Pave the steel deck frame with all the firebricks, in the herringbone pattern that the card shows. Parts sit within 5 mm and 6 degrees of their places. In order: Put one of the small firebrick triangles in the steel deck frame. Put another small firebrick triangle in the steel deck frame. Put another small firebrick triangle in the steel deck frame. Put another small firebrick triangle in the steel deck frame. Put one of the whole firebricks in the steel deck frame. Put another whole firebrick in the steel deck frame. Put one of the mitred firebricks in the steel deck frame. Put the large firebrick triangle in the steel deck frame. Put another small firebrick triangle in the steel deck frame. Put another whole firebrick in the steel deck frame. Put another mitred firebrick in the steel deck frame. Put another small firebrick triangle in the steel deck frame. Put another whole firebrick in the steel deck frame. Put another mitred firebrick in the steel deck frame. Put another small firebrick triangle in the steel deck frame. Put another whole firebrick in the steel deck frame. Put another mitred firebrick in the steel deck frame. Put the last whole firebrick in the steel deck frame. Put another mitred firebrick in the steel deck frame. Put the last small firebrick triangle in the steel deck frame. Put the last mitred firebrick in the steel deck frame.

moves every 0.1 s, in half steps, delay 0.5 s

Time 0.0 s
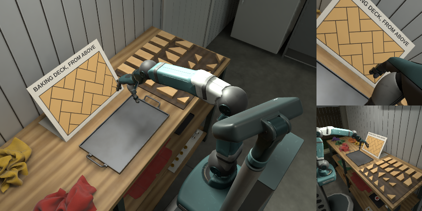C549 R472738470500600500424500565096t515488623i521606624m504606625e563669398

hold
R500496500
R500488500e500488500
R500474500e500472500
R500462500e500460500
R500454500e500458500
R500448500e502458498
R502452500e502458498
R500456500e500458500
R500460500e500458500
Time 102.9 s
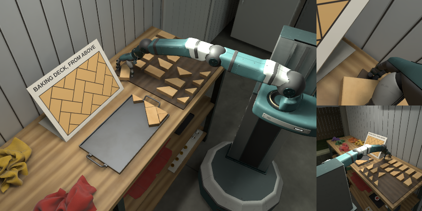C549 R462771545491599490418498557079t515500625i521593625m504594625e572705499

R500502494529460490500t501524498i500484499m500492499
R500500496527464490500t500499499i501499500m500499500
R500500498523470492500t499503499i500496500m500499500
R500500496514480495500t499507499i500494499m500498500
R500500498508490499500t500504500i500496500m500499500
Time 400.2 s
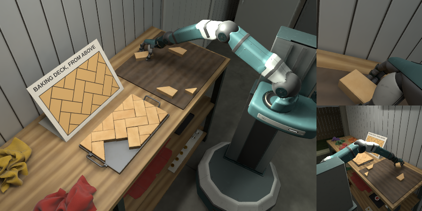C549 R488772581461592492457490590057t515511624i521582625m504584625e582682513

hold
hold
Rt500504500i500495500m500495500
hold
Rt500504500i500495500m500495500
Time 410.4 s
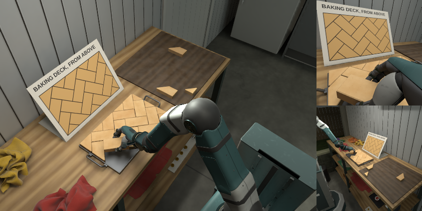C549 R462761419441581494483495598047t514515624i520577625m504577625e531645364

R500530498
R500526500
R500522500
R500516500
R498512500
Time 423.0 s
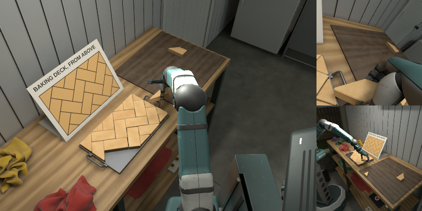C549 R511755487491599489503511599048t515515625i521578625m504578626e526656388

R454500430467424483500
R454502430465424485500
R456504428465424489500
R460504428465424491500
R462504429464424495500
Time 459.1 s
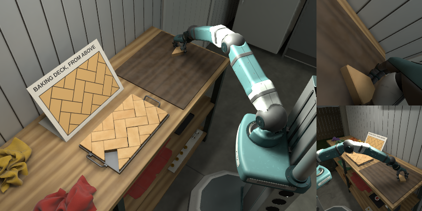C549 R543771595516598515439498579061t515509624i521585625m504585626e585683492

hold
R500500500500500500500
hold
Rt500505500i500494500m500495500
hold
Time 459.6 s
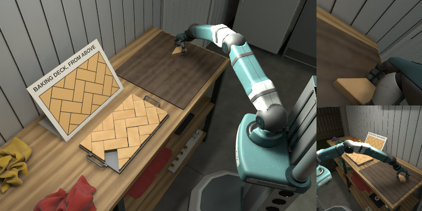C549 R542770594499600502464498593061t515509624i521585625m504585626e586684492

Rt500505500i500495500m500495500
Rt500504500i500495500m500495500
Rt500499500i500495500m500494500
Rt500503500i500498500m500499499
Rt500513499i500494500m500497499
Rt501523496i500489498m500495498
R500498500t501525495i500487497m500493498
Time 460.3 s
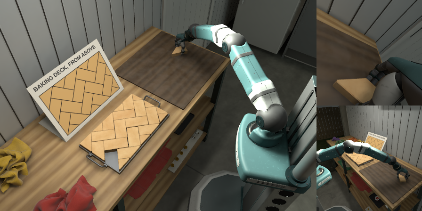C549 R542770594498600502465498594052t515513624i521580625m504580626e586684492

R500492500t502525495i499484497m500490498
R500482500
R500466500
R500454500
R500452500
R500456500
R500474500
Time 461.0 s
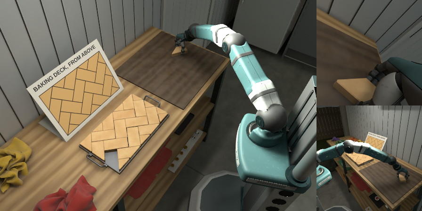C549 R542770594498600501465498594048t515515624i521578625m504578625e586683492

R500490500
hold
hold
R497498486
R493498469500498500500
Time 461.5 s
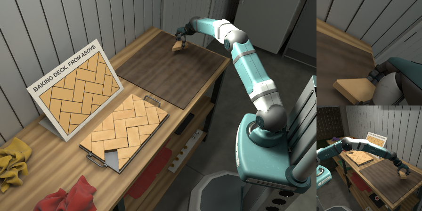C549 R542759594498600502465498594047t516515624i521577625m504578625e587679490

R488498449500496500500
R486498433500494500500
R479498412500492500500
R474498398498488500500
R473498387498488498500
R472498383498486500500
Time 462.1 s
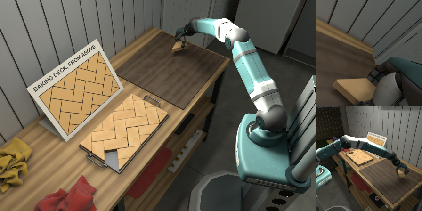C549 R541759590498600502464498593047t516515624i521577625m504578625e587675488

R470498381498486500500
R470498379498484500500
R470500379498484500500
R468500381498482500500
R468500379498482500500
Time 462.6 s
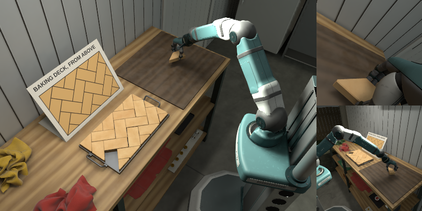C549 R535759565498600502456498590047t516515624i521577625m504577625e586659476

R468498379498482500500
R470498383498480500500t500525495i500484497m500491498
R469500389498480500500
R472500403498482500500
R477498420498484500500
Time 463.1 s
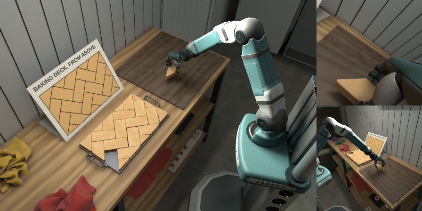C549 R527759533498600502443497582047t516515624i521577625m504577625e585646461

R483498440498488500500
R487500459498492500500
R492500477
hold
hold
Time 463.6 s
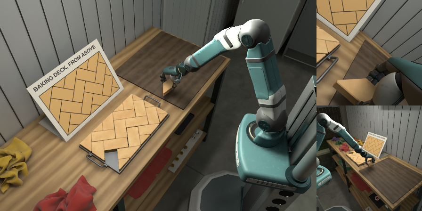C549 R520759505498600501430498571047t515515624i521577625m504578625e585640448

hold
hold
B500500499
B500500492
B500500479
B500500463
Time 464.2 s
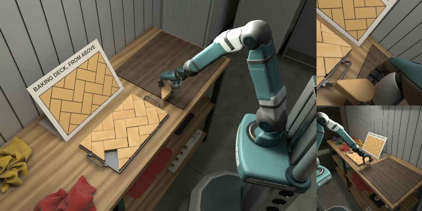C549 R518759498498600500426498568047t515515624i521577625m504578625e585638444

B500500450
R502498502 B500500439
Rt502525495 B500500432
B500500428
B500500427
B500500430
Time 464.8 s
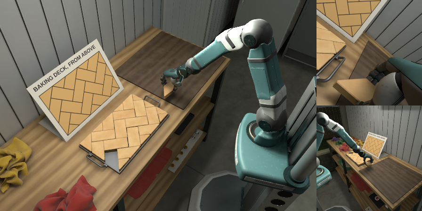C549 R523759504498600500430498572047t515515624i521577625m504578625e586638447

B500500437
B500500447
B501500459
B501500473
R498500500 B501500487
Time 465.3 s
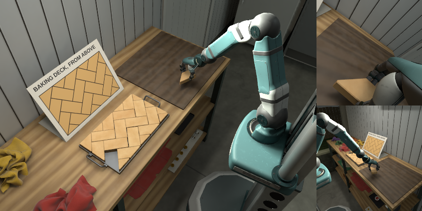C549 R549759528498600501450498587047t515515624i521577625m504578625e596638457

R498500498 B508500495
B523500493
B538500488
R496502506 B546499484
B544499484
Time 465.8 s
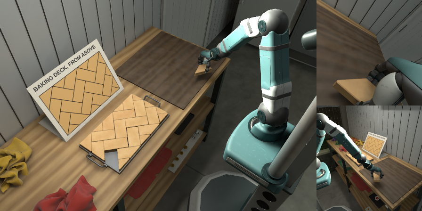C549 R571759541498600501467498594047t515515624i521577625m504578625e604638462

B532500488
B515500495
hold
hold
hold
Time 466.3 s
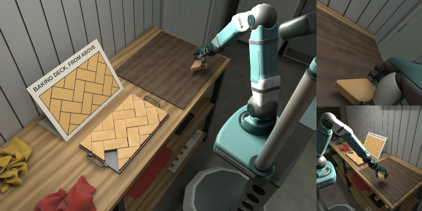C549 R564759552498600501470498595047t515515624i521577625m504578625e595638472

hold
hold
hold
R491498487500498500500
R482500474500494500500t503525495
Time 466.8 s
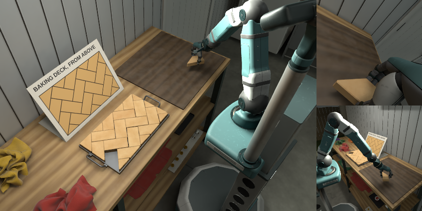C549 R562759559498600501472498596047t515515624i521577625m504578625e590638479

R472498455500490500500
R459498440500486500500
R446498423500480500500
R437500408500476500500
R430500400500474500500
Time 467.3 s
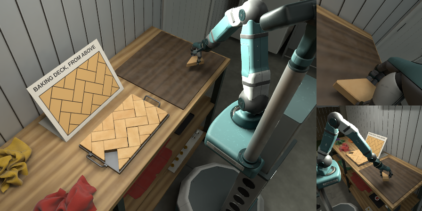C549 R560759558498600501472498596047t515515624i521577625m504578625e590638478

R426500396498472500500
R425500393498470500500
R425500391498468500500
R423498391500466502500
R421498391500466502500
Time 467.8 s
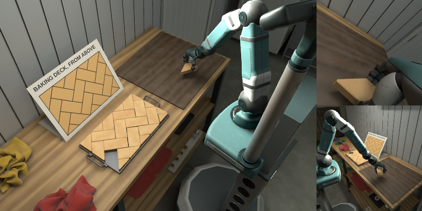C549 R549759541498600502457498590047t516515624i521577625m504577625e588635470

R423500391498464500500
R423502387498464500500
R423500387498464502500
R423498387498464502500
R423498387498464500500
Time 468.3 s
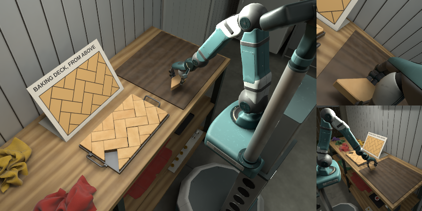C549 R530759514498600501434498575047t516515624i521577625m504577625e584632460

R423500387498466500500
R423500387498466502500t500525495
R425500385498468502500
R427498388498470502500
R425498387498470502500
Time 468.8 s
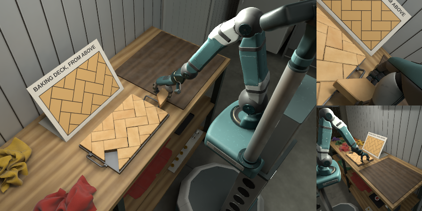C549 R511759487498600501413498550047t516515624i521577625m504577625e579632453

R425498387500472502500
R427500386500472500500
R429500388498474500500
R429500388498476502500
R429498390498478502500
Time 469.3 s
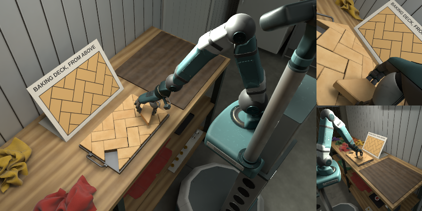C549 R491759459498600500402499522047t515515624i521577625m504578625e570635447

R432498396498480502500
R443498409500484502500
R454500426500488500500
R464498445500492500500
R477498462500494502500
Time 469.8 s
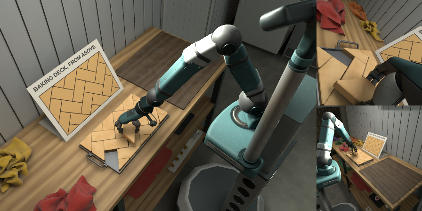C549 R472760432499600500400499497047t515515624i521577625m504578625e558640438

R488498479
R497498492
hold
hold
R500508496498500500500
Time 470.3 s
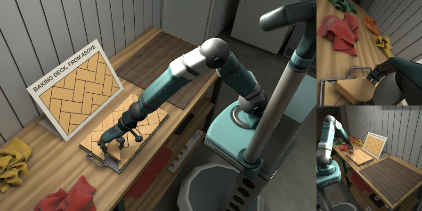C549 R458760411499600499401499484047t515515624i521577625m504578625e549647430

R500518494
R499522494
R500518496
R500510498
R500502500
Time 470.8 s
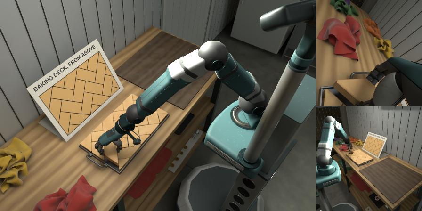C549 R456760408498600499402498482047t515515624i521577625m504578625e548648429

hold
hold
R502504502
R502510502500502500500
R500514500
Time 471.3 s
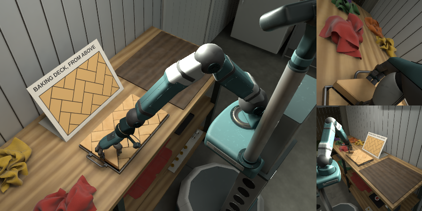C549 R456765407498600498402498482047t515515624i521577625m504578625e546650428

R500512500
R502508500500500500500
hold
hold
hold
Rt501513498i500492499m500496499
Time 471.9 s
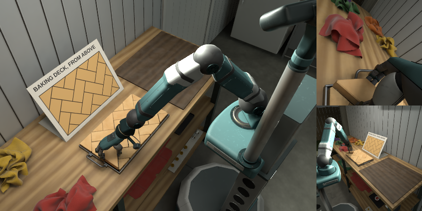C549 R456767407498600498401498483047t515515624i521577625m504578625e545651428

Rt501500500i500499500m500499500
Rt500498500i500502500m500502500
Rt500496500i500504500m500504500
Rt500495500i500506500m500506500
Rt500495500i500504500m500504500
Rt500496500
hold
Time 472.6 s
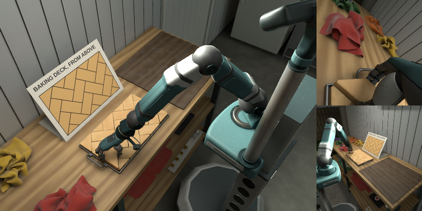C549 R456768407498600498401498483050t515514624i521578625m504578626e544652428

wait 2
R500494500t499500500
R500484500t500501500
R497478510500502500500
R496476526500504500500
R493478536500506500500t500501500
R493482536500508500500
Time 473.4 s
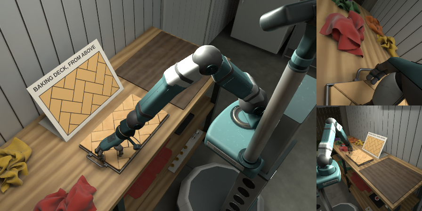C549 R456768407498600498401498483060t515508624i521584625m504584626e544652428

R496488528
hold
hold
hold
R500480502t500488500i500512500m500512500
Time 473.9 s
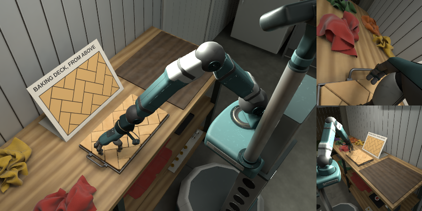C549 R455762411498600498401498486060t515509624i521584625m504584626e547649430

R506462502t500487500i500513500m500513500
R530454506
R557456511
R587460515
R609462519500502498500
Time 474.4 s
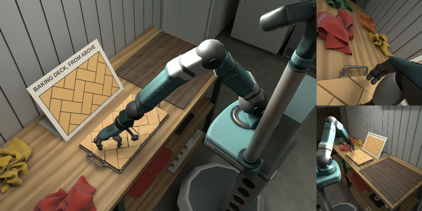C549 R455761415498600498401498488059t515509624i521584625m504584626e547648432

R621464522
R623466522
R617468522
R605470519500502498500
R581478515
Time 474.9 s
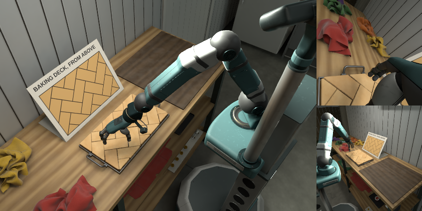C549 R466750417498600498401497488085t515497624i521596625m504597626e560639434

R553486510
R526494504
hold
R500500500
hold
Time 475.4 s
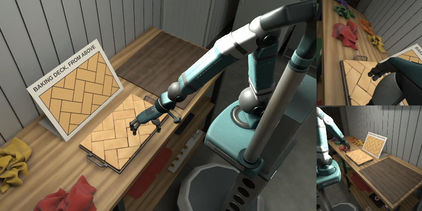C549 R496741422497600498401497489085t515496624i521597625m504597626e590629438

hold
hold
hold
hold
hold
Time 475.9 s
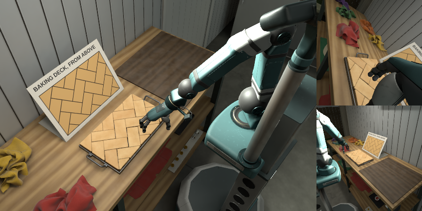C549 R504739423498600498401498490085t515496624i521597625m504597626e598628439

hold
hold
hold
hold
hold
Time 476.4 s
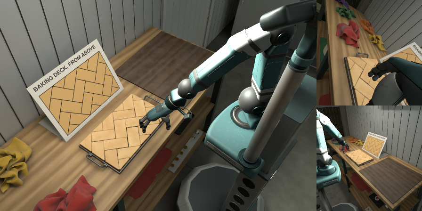C549 R504739423498600498401498490085t515496624i521597625m504597626e598628439

hold
hold
hold
hold
hold
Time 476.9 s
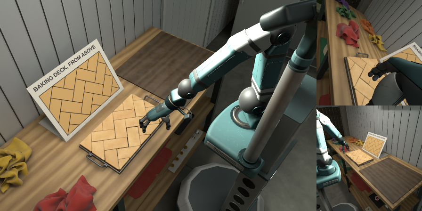C549 R504739423498600498401498490085t515496624i521597625m504597626e598628439

done
